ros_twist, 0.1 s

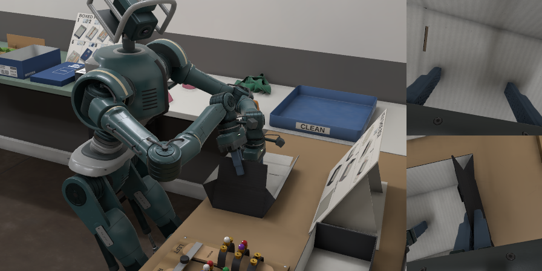R 452 -111 127, 38 -17 -91, -6 -98 16, 2. L 456 63 14, 10 0 -99, 1 -100 0, 99. Base. Camera 841 -1483 853, -32 86 -40, 93 36 2

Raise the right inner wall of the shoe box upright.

right_twist: {linear: {x: 0.000, y: 0.000, z: 0.000}, angular: {x: 0.00, y: 0.00, z: 0.00}}
right_gripper: {position: 0.004}
left_twist: {linear: {x: 0.000, y: 0.000, z: 0.000}, angular: {x: 0.00, y: 0.00, z: 0.00}}
left_gripper: {position: 0.100}
cmd_vel: {linear: {x: 0.000, y: 0.000}, angular: {z: 0.00}}
